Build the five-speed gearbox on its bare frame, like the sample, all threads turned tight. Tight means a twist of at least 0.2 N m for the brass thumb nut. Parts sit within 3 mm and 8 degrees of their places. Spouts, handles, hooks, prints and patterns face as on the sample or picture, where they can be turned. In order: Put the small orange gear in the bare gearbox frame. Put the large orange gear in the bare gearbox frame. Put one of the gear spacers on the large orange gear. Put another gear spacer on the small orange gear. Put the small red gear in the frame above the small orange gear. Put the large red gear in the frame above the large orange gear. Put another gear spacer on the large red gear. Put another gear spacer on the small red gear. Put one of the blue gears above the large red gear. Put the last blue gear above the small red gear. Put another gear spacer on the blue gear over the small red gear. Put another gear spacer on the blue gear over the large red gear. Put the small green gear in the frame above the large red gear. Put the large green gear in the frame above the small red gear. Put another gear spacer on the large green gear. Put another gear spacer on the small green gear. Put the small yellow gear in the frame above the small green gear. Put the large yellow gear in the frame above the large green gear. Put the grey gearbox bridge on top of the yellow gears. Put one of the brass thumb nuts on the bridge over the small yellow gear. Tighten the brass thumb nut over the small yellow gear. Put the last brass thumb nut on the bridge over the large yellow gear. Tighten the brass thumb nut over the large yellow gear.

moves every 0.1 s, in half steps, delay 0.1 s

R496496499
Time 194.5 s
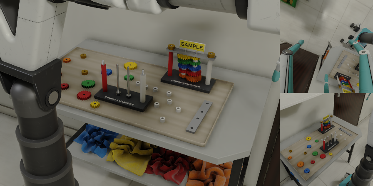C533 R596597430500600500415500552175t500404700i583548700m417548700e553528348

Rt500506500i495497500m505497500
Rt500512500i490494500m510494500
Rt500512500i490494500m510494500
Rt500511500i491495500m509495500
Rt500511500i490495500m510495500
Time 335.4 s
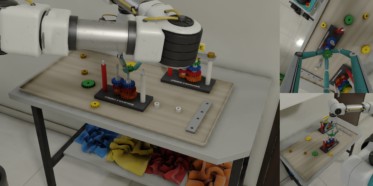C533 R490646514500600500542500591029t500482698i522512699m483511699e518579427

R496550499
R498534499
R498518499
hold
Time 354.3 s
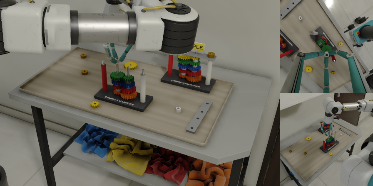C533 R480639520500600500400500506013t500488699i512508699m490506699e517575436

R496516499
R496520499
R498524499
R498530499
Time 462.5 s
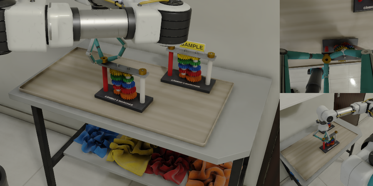C533 R467651527500600500542500409021t500484667i516509666m485508666e515576448

R496500501500642500500
R495500502500646500500
R495500502500646500500
R497500503498646499500e500508500
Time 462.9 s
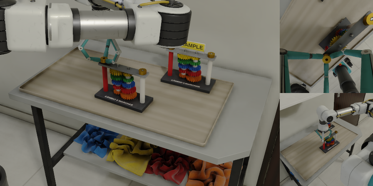C533 R467651527499600500467500406021t500484667i516509666m485508666e514577448

R497500503498648499500
R497500503498648499500
R497500501500648500500
R497500501501648498500e499508497
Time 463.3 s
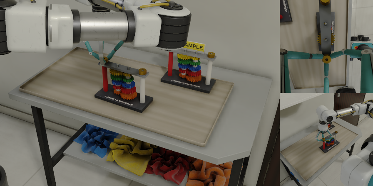C533 R467651527499600500408499460021t500484667i516509666m486508666e514579448

R499500502500648500500
R499500502498648499500
R499500502498648499500
R499500502498648499500e501506496
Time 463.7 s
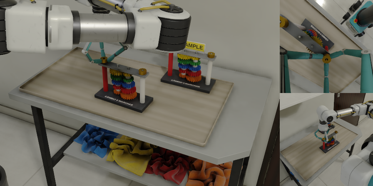C533 R468651527500600500408499540021t500484667i516509666m486508666e514580448

R499500502500648500500
R500500500500646500500
R500500500500646500500
R500500500498648499500e500508494
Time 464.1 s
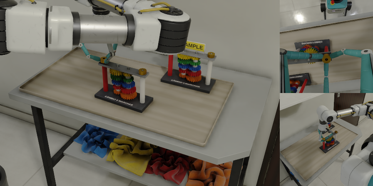C533 R468651527500600500467499594021t500483667i516508666m486508666e514581448

R498500499498648499500
R498500499500648500500
R498500499500648500500
R499500497500648500500e500510494
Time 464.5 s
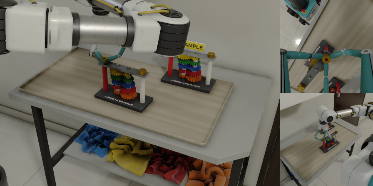C533 R468651526500600500546500589021t500483667i516509666m485508666e514583448

R499500497498648499500
R498500499498648499500
R496500499500648500500
R496500499500648500500e500510494
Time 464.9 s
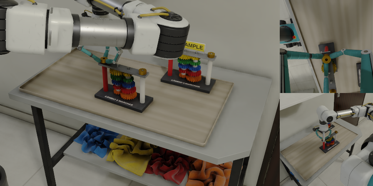C533 R467651526500600500596500526021t500483667i515509666m485508666e514585448

R496500499500640500500
R496500499500602500500
R496500499500558500500
hold
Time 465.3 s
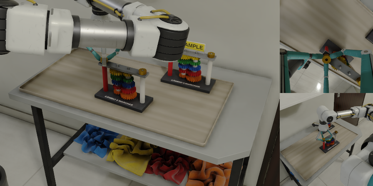C533 R467651526499600500591501458021t500483667i515509666m485508666e513586447

hold
hold
hold
Rt500504498i495497498m504498498
R499500497498492499500t500501500i499500500m501500500
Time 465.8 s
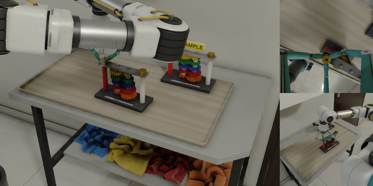C533 R467651526499600500588501453021t500483667i515509666m485508666e513587447

R499500497498454499500t500499500i501500500m499500500
R499498497501412498500t500498500i501501500m499501500
R498498499501378498500t500497500i502501500m498501500e504488495
R498496499500362500500t500497500i502501500m498502500
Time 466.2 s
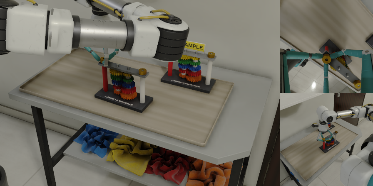C533 R467651526500600500598500480025t500481667i517511667m484509666e513586448

R498496499500356500500i503501500m498501500
R496498499500354500500t500498500i501500500m498501500
R498498499500354500500i501500500
R497496501500354500500i500500501m499501501e503486497
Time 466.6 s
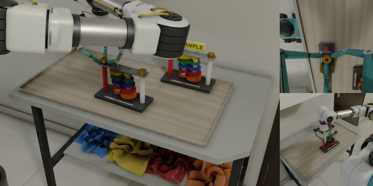C533 R467651526500600500582500557031t500478667i519512667m481510667e514585448

R497496501500354500500
R497496501500354500500
R498498499500354500500
R498498499500354500500
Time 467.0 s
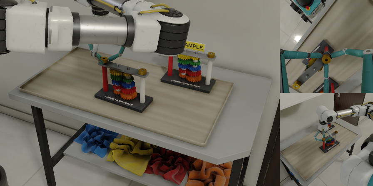C533 R467651526500600500514500599032t500478667i519512668m480511667e514583448

R498498499500354500500e504488495
R498496499500354500500
R498496499500354500500
R496498499500352500500
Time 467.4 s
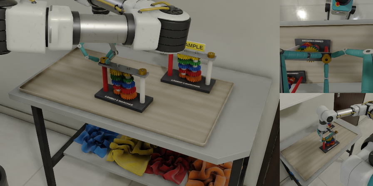C533 R467651526500600500437500578032t500478667i519512668m480511667e514581448

R496498499500352500500
R498498499500354500500e501490498
R497496501500354500500
R497496501500354500500
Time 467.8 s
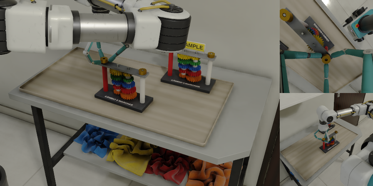C533 R467651526500600500400500506032t500478667i519512668m480511667e514580448

R496498499500354500500
R498498499500354500500e503490497
R498498499502354501500
R498498499502354501500
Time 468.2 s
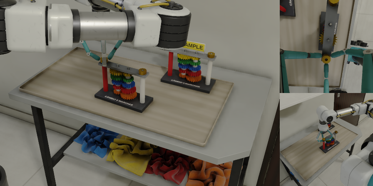C533 R467651526500600500427500431032t500478667i519512668m480511667e514579448

R498498499500354500500
R496498499500354500500e501492498
R497498501500354500500
R497500501502360501500
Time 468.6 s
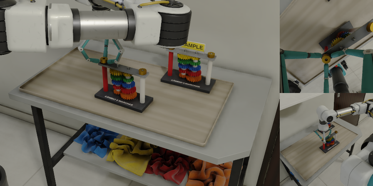C533 R467651526500600500501500400032t500478667i519512668m480511667e515577448

R498500499502398501500
hold
hold
hold
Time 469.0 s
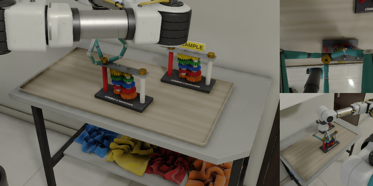C533 R468651527499600500552500415032t500478667i519512668m480511667e515577448

hold
hold
Rt500504500i496497500m504498500
hold
Rt500500501i499499500m501500500
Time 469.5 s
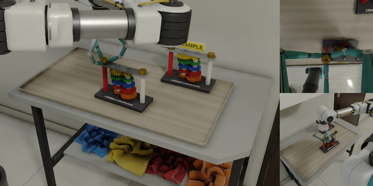C533 R468651526499600500553501415027t500480667i517510668m482510667e515577448

R497498501501508498500t500503499i497498498m504498498
R497498501499546497500t500506497i493496496m507496496
R496498501499590497500t500509495i490494495m510494495e499502502
R496496499500624500500t500506497i493496497m507495497
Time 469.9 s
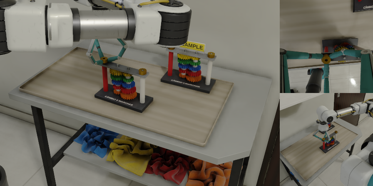C533 R468651527500600500542500409022t500483666i515508666m485509667e515577448

R496496499500638500500t500503499i494497498m505496498
R498496499500644500500e502502494
R497496501500646500500t500504498i494497497m506496497
R497496501500648500500i493497497
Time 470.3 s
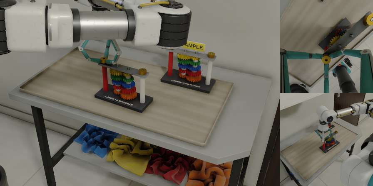C533 R468651526500600500467500406022t500482667i515508667m485509667e514578448

R497496501501648498500t500505497i493497496
R497496501501648498500t500504498
R497496501498646499500e501506496
R497496501500646500500i493497497
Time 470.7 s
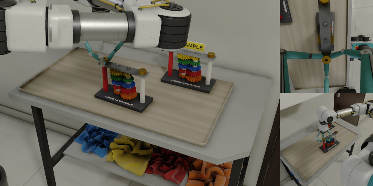C533 R468651526500600500408500460022t500483666i515508667m485509667e514579448

R497496501500648500500
R497496501500648500500
R498496499500648500500m505496497
R498496499500646500500i493498496e499506497
